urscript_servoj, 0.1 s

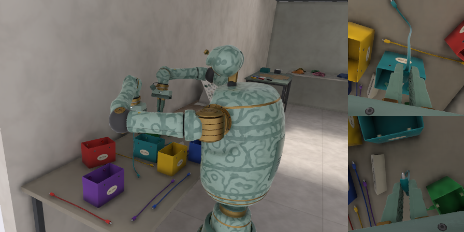R joints 115 41 -104 88 -101 99 100, 540 -211 236, -2 15 -99, 100 7 -1, 11. L joints 93 24 -73 91 -132 120 119, 508 68 231, -1 -15 -99, 100 5 -1, 11. Torso joints 303. Base. Camera -208 1049 688, 44 -84 -31, -88 -48 6
servoj([2.0002, 0.7184, -1.8073, 1.5302, -1.7689, 1.7271, 1.7453]) # right
rq_move(230) # right
servoj([1.6249, 0.4180, -1.2691, 1.5953, -2.2996, 2.0943, 2.0730]) # left
rq_move(230) # left
set_torso([0.303])
set_base([0.000, 0.000, 0.0000])

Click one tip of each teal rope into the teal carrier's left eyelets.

servoj([1.8832, 0.6200, -1.7998, 1.4196, -1.7871, 1.6248, 1.7739]) # right
rq_move(255) # right
servoj([1.5583, 0.3212, -1.3012, 1.4102, -2.3384, 1.9821, 2.0284]) # left
rq_move(254) # left
set_base([0.000, 0.000, -0.0001])
